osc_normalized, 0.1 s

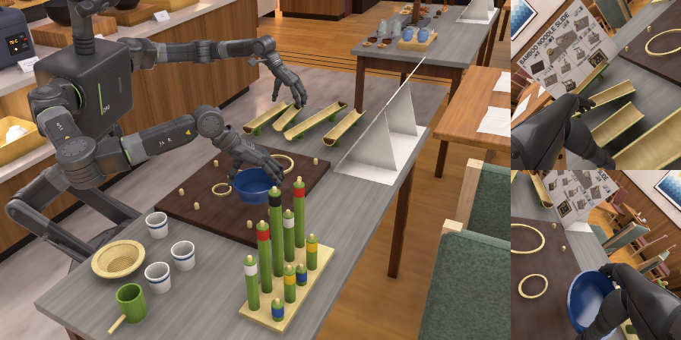R 651 -224 133, 0 0 -100, 93 36 0, 96, tips 15 -19 120, 22 112 120, 4 111 123, -12 109 121, -28 104 103. L 610 353 99, 0 0 -100, -94 35 0, 96, tips 15 12 123, 21 -106 124, 4 -106 125, -13 -107 122, -28 -104 102. Base. Camera 961 -1163 801, -26 80 -54, 96 27 -6

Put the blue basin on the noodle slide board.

[0.002, 0.166, -0.013, 0.000, 0.000, 0.000, -1.00, 0.000, 0.000, 0.000, 0.000, 0.000, 0.000, 0.000, 0.000, 0.000, 0.000, 0.000, 0.000, 0.000, 0.000, 0.000, 0.000, 0.000, 0.000, 0.000, 0.000, 0.000, -1.00, 0.000, 0.000, 0.000, 0.000, 0.000, 0.000, 0.000, 0.000, 0.000, 0.000, 0.000, 0.000, 0.000, 0.000, 0.000, 0.000, 0.000, 0.000]
